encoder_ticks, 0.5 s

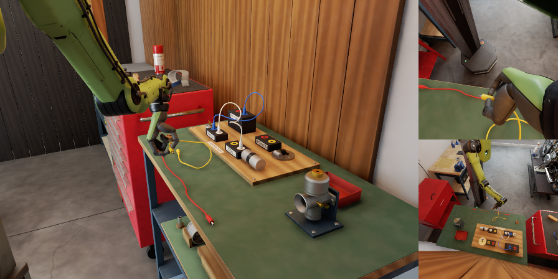R joints 28 7 60 -106 -100, 458 -290 93, -19 -67 -72, -27 74 -62, 0, tips 17 36 105, 18 58 107, 6 45 63, -10 43 55. Torso joints 921. Base. Camera -469 -505 518, 92 10 -38, 9 -100 -3
2369,2133,2729,838,910,0,17,36,105,18,58,107,6,45,63,-10,43,55,921,0,0,2048

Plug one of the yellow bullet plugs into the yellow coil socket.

2361,2152,2765,845,941,0,18,40,104,19,54,105,6,45,63,-10,43,55,921,0,0,2048
